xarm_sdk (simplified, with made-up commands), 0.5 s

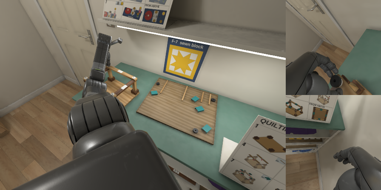R 277 -376 204, -25 4 -97, 95 -16 -26, 96, tips 15 -12 123, 21 106 124, 4 106 125, -13 107 122, -28 104 102. L 154 863 170, 1 0 -100, 12 -99 0, 32, tips 15 -23 124, 24 -70 126, 6 -71 125, -10 -40 63, -22 -40 56. Base. Head 62 46. Camera 28 72 618, 32 61 -72, 88 -47 0
right.set_servo_cartesian([276.8, -375.7, 204.1, -165.1, 0.0, 80.3])
right.set_gripper_position(850)
right.move_thumb(15.0, -12.1, 123.1)
right.move_index(21.1, 105.7, 124.2)
right.move_middle(4.0, 106.3, 125.3)
right.move_ring(-12.5, 106.7, 121.6)
right.move_little(-28.1, 104.4, 102.2)
left.set_servo_cartesian([154.2, 863.1, 170.0, 179.8, -0.3, 6.9])
left.set_gripper_position(284)
left.move_thumb(15.1, -23.5, 124.2)
left.move_index(24.1, -70.4, 125.6)
left.move_middle(6.0, -70.7, 125.2)
left.move_ring(-9.9, -40.1, 63.2)
left.move_little(-21.7, -39.8, 56.1)
base.move(0.0, 0.0, 0.0)
head.move(62.0, 45.8)

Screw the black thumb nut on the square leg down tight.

right.set_servo_cartesian([277.2, -375.6, 204.1, -165.1, -0.1, 80.3])
left.set_servo_cartesian([154.5, 864.4, 170.8, 180.0, 0.0, 50.6])
left.set_gripper_position(283)
left.move_thumb(15.1, -23.7, 124.2)
left.move_index(24.1, -71.0, 125.6)
left.move_middle(6.0, -70.9, 125.1)
left.move_ring(-9.9, -40.0, 66.1)
left.move_little(-20.9, -39.9, 58.7)
base.move(0.0, 0.1, 0.0)
